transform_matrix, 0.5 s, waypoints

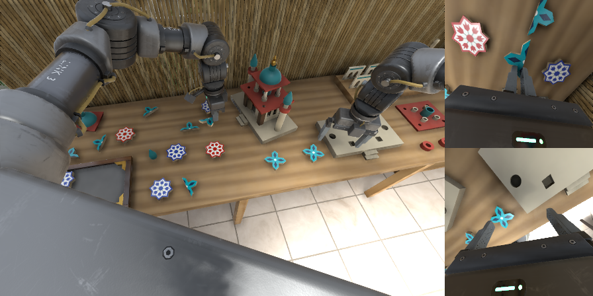R 601 -242 87, 0 0 -100, 5 -100 0, 110. L 598 199 62, 0 0 -100, 83 56 0, 9. Base. Head 17 57. Camera 117 19 640, 51 16 -84, 30 -96 0
right matrix: 0.999 0.051 -0.002 0.601 0.051 -0.999 0.001 -0.242 -0.002 -0.001 -1.000 0.087; gripper: 0.110
left matrix: -0.557 0.831 -0.002 0.598 0.831 0.557 -0.003 0.199 -0.001 -0.003 -1.000 0.062; gripper: 0.009
base: 0.000 0.000 0.000
head: 0.300 1.002

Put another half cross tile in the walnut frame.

right matrix: 0.999 0.052 -0.001 0.601 0.052 -0.999 0.000 -0.241 -0.001 0.000 -1.000 0.087
left matrix: -0.532 0.846 -0.004 0.500 0.846 0.532 -0.006 0.309 -0.003 -0.006 -1.000 0.094; gripper: 0.000
head: 0.300 1.000
